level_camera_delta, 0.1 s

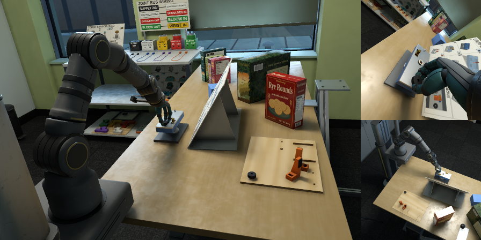R -110 492 1080, -2 100 -2, 48 3 88, 18, tips 12 23 104, 20 55 105, 5 54 105. Base. Camera 586, -4 41 91, 100 9 0

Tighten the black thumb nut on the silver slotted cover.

R498498501501566498485t503513496i499493498m500493497 B500500500
